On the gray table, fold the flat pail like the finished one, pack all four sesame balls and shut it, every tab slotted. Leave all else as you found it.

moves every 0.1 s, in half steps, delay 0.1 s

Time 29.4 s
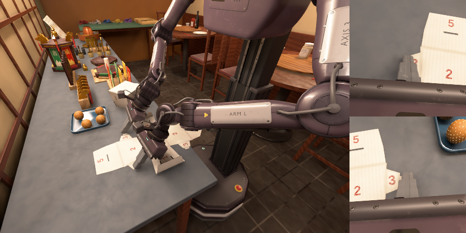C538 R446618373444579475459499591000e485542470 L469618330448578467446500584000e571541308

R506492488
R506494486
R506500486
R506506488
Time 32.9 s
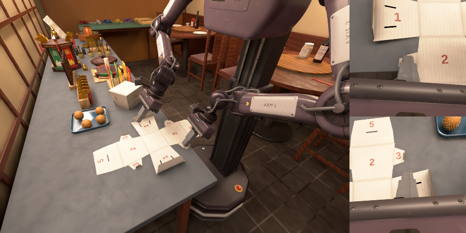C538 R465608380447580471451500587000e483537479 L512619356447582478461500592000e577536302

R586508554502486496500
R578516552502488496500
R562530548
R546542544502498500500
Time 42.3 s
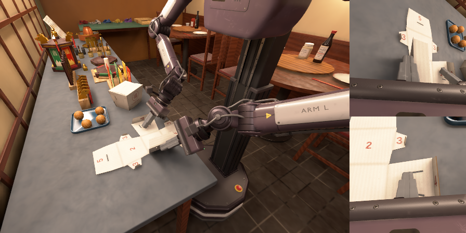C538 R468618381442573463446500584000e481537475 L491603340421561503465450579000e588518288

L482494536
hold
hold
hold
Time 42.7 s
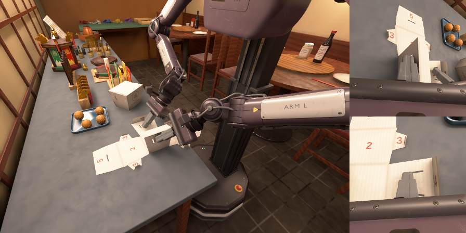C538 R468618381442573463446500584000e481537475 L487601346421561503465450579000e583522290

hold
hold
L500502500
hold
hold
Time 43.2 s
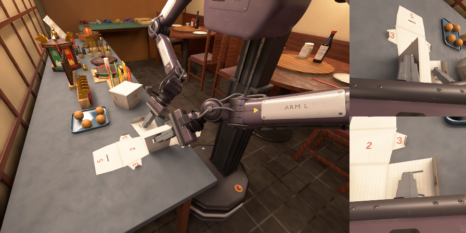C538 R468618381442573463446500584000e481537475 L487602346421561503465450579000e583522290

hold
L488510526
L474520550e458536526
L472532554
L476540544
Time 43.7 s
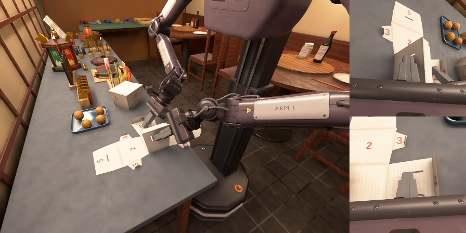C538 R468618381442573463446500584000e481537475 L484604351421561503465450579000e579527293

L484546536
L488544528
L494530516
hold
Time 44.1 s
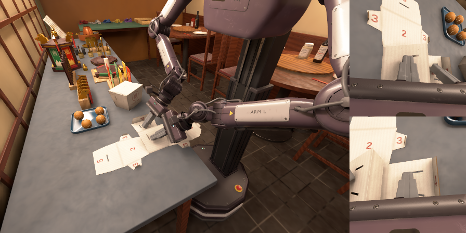C538 R468618381442573463446500584000e481537475 L480614359421561503465450579000e572535301

hold
hold
hold
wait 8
L504502500
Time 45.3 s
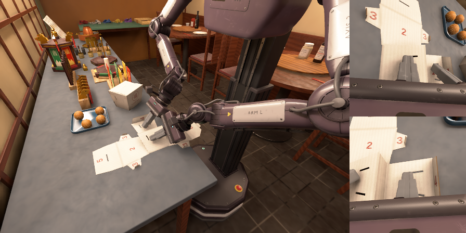C538 R468618381442573463446500584000e481537475 L479614360420560503465450579000e572535302

L512482486
L520458468
L526454452
L530464446
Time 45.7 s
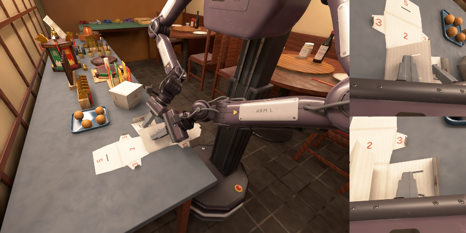C538 R468618381442573463446500584000e481537475 L482609355421561503465450579000e575532298

L532482440
L530496442
L520502464
hold
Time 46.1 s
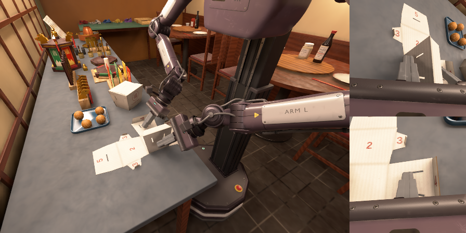C538 R468618381442573463446500584000e481537475 L489606343421561503465450579000e584523290

hold
hold
hold
R502484500 L494496482482514490500
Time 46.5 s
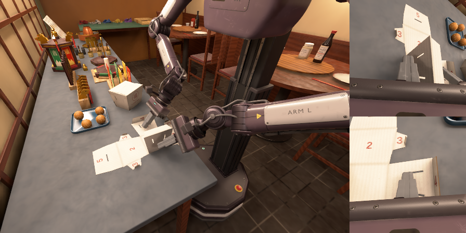C538 R468618381442573463446500584000e481537475 L489606342421561503465450579000e585522290

R502462500 L486494462464530480500e480458474
R500448502 L484492452456536478500
R500450508 L484494456456536478540
R494456518496500498500 L482496464458536478540
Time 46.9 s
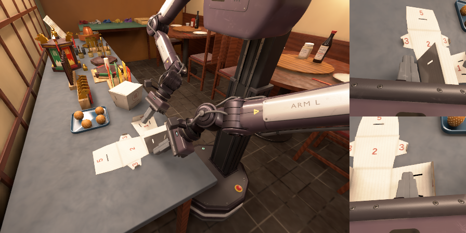C538 R468610381443573463446500584000e480535477 L486605334430572501479477595000e582515286

R488466526492500496500 L474498470462540480540
R482482536488500494500 L460502480476548484540
R478492542486500494500 L450508490490554486540
R478498544486500492500 L446512500496556486540
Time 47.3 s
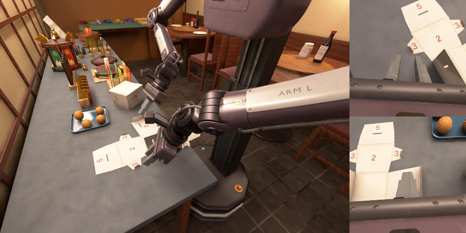C538 R464604387445573458446508584000e479528487 L478605328441581505511501599033e574510284

R480500542486502492500 L444512504496558486540
R482508538490502494500 L448514510496560486500
R486520532 L452516518494558486500
R492534518502500502500 L454520536488556484500
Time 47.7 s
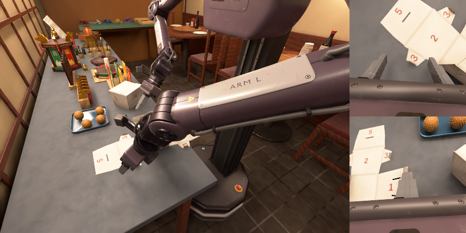C538 R459605396448571453448517583000e480520497 L466609329457587526553501585080e558509286

R498544506508500506500 L456524554484554482500
R502542498510500506500 L462528568480552482500
R504534496508500504500 L470532572478548484500
R508524494 L484534550486530490500
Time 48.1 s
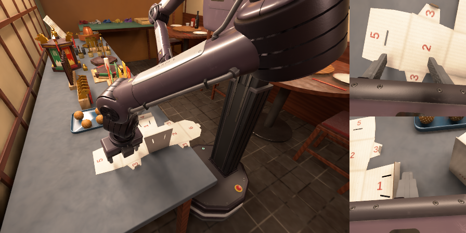C538 R458614397446572456447511584000e480524494 L456615341481594527583501556080e533508300

R508518492 L494534522494512496500
R508508492 L504522504
L506510500
hold
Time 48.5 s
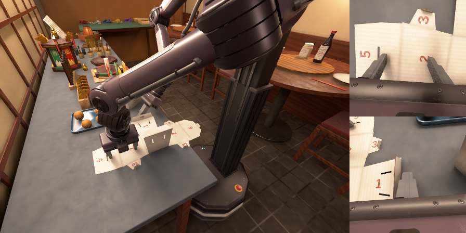C538 R460618396446572457447510584000e481527491 L454619346487596524588500547080e523510312

R500500500
hold
hold
R506498492502500502500
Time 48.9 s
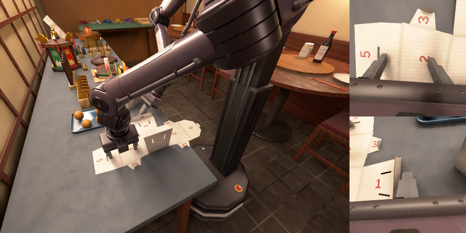C538 R459618396446572457447510584000e481527491 L454619346487596524588500547080e523510313

R508498486
R506494488490500496500
R504488492476500488500
R504482490470500484500 L506510500
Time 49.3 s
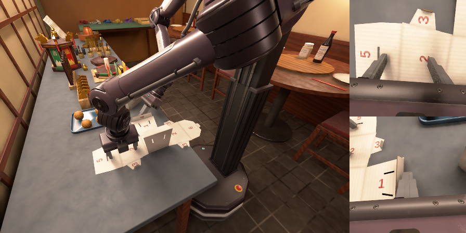C538 R460617394447571454447515584000e481528491 L454619346487596524588500547080e523510313

R506478490468500482500
R506478488468500482500
R508476484470500484500
R512464476478500490500
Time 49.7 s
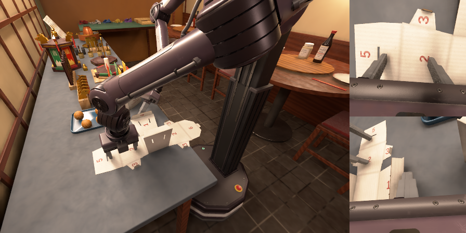C538 R461613393456565438451541577000e482523496 L454619346487596524588500547080e523510313

R518456466486500494500
R522458456494500496500
R526464452
R530474446
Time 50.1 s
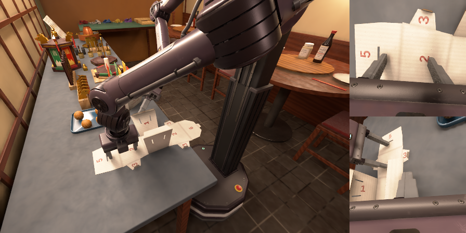C538 R465604386459561432454550573000e481521497 L454619346487596524588500547080e523510313

R532488442
R530498442
R532510444
R532520448
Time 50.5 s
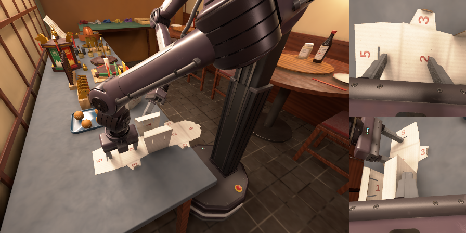C538 R471602373459561432453550573000e482528490 L454619346487596524588500547080e523510313

R528532452
R522540460
R518540470e508526460
R510526484
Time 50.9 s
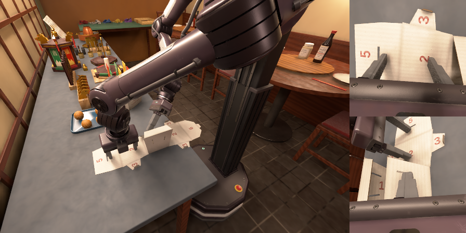C538 R477610363459561432453550573000e485537480 L454619346487596524588500547080e523510313

hold
hold
hold
hold
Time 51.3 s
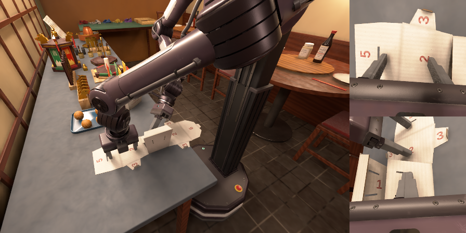C538 R477612362459561432453550573000e485539477 L454619346487596524588500547080e523510313

hold
hold
hold
hold
hold
R502500500
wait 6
R486476526
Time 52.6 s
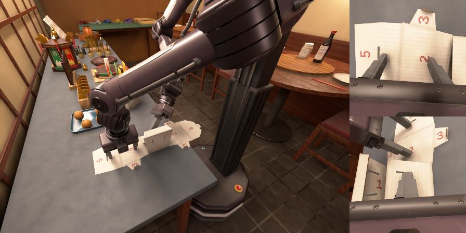C538 R477612362459561432453550573000e485539477 L454619346487596524588500547080e523510313

R470454556
R460464576
R466488580500496502500 L506508502
R496502576502478506500 L506496502496498498500
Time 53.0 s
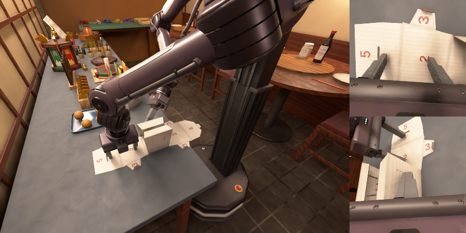C538 R472606373459561432453550573000e482531487 L454619346487596524588500547080e523510313

R532508572504458508500 L508482508492500496500
R548508572506448510500 L518484526480500490500
R552508574508448512500 L536494542468498484500
R552512570506448512500 L548500542476498488500
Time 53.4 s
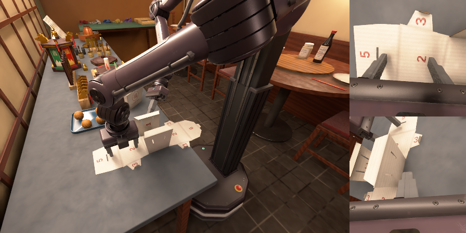C538 R475607389475562425433544559000e481517500 L456617348491598517588500547080e520508315

R554518564506452510530 L548502530492500496500
R564532552506466506500 L532516512
R574544536504484504500 L514524502
R574554524500494502500 L504518498
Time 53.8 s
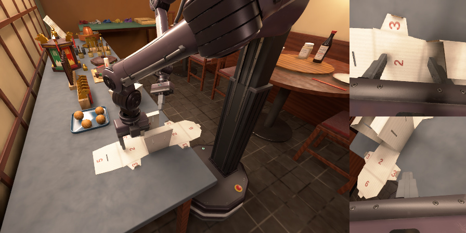C538 R487611404496564423414536535000e482510506 L464619356497600506588500547080e519508318

R564560512
R542556494e506550472
R520544482
R506524484
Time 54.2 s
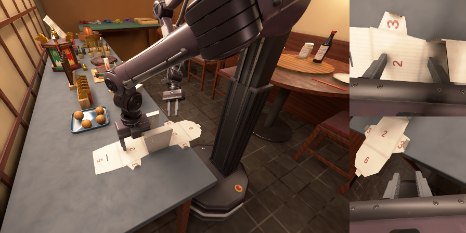C538 R501624407498564423412536532030e485519502 L465620356497600506588500547080e519509319

R504508496
R502500500
hold
R502498496
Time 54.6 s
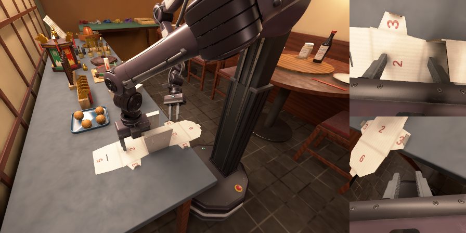C538 R502627405497564423412536533030e485522499 L465620356497600506588500547080e519509319

R512496480
R524494464
R530494458
R528490458
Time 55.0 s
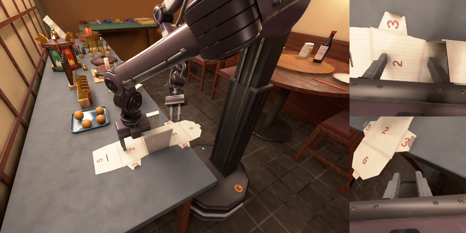C538 R504627401497564423412536533030e485524498 L465620356497600506588500547080e519509319

R510472472
R490452486
R476446488500502500500 L502510500
R470452484
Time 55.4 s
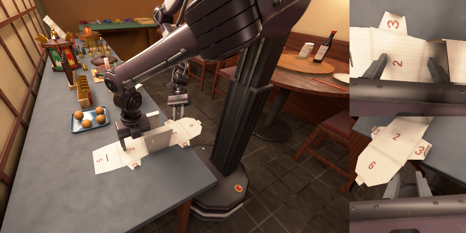C538 R507621395497564423412536533030e485524498 L464620356497600506588500547080e519509319

R460458478
R450464474
R450468472
R454472472
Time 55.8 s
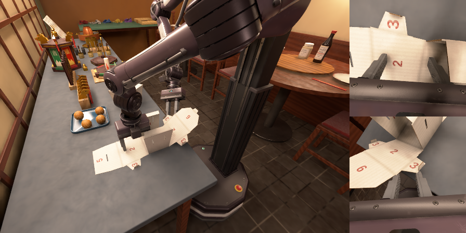C538 R498611391497564423413536533030e481519499 L464620356497600506588500547080e519509319

R462478476
R468484480
R476490482
R484494482
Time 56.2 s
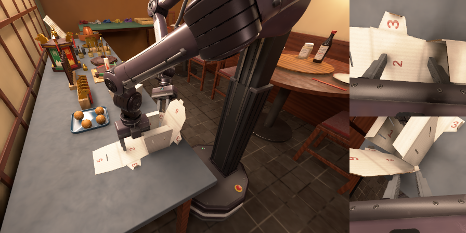C538 R489606385497564423413536533030e479517498 L464620356497600506588500547080e519509319

R490496484
R496498486
R500500492
hold
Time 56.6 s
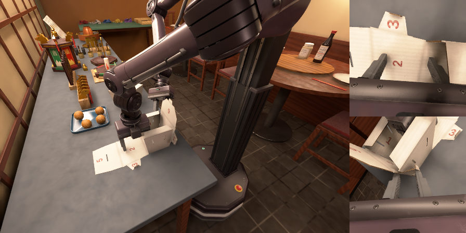C538 R486606382497564423413536533030e477517497 L464620356497600506588500547080e519509319

R500500500
hold
hold
hold
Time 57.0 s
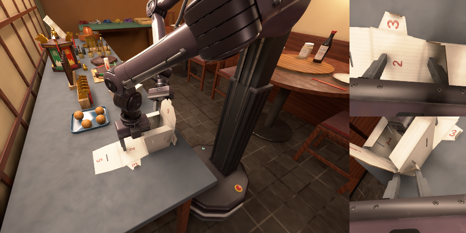C538 R486606382497564423413536533030e477517496 L464620356497600506588500547080e519509319

R500498492
R502498486
R504498484
R504498488
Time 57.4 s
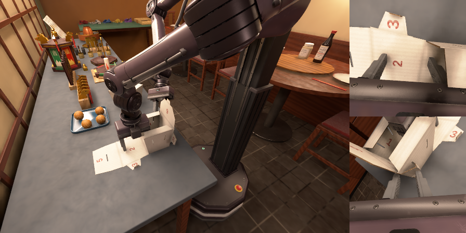C538 R486605381497564423413536533030e477518496 L464620356497600506588500547080e519509319

R504498488500502500500
R504498488
R504498490500500500500
R504498488
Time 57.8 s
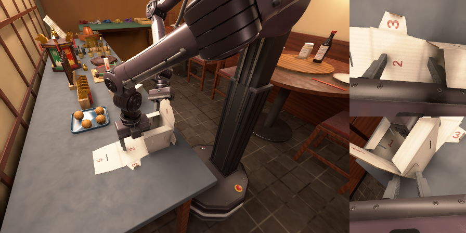C538 R487605379496564423413536534030e477519495 L464620355497600506588500547080e519509319

hold
hold
hold
R504500500
R506500510
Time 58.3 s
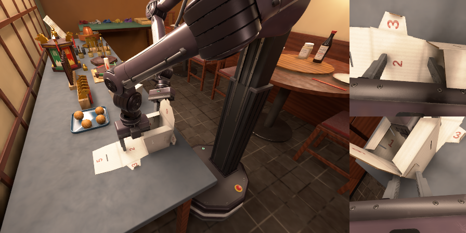C538 R487605379496565424413536535031e477519494 L464620355497600506588500547080e519509319

R508502518
R506498524502504496486
R498470530510520480500
R486440536518540462500e492444532
